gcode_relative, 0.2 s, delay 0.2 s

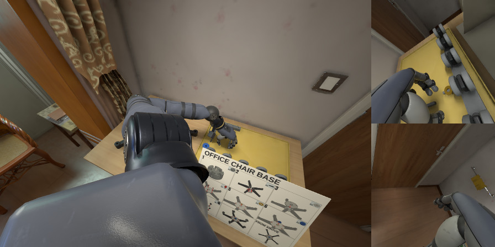R 463 -312 498, 0 0 -100, 100 0 0, 96, tips 15 -12 123, 21 106 124, 4 106 125, -13 107 122, -28 104 102. L 407 403 101, -1 1 -100, -84 54 1, 38, tips 15 -20 124, 24 -73 125, 6 -73 125, -10 -40 66, -22 -39 60. Base. Head 72 48. Camera 75 75 735, 21 63 -74, 95 -32 0

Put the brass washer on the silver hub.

T2 G91 G1 X4.5 Y-3.8 Z-17.3 A0.1 B0.2 C-1.1 S37.6
